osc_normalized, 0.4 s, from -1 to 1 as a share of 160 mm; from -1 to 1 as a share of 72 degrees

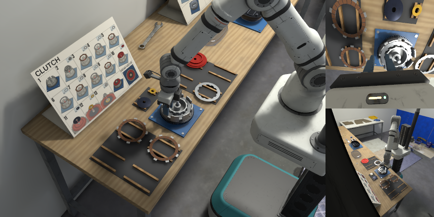R 480 298 95, 0 0 -100, 21 -98 0, 30. Base. Camera 42 1013 1118, 34 -53 -77, -83 -56 2

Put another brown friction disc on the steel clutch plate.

[0.195, 0.145, 0.009, 0.002, -0.002, -0.060, 0.45, -0.003, 0.000, 0.000]
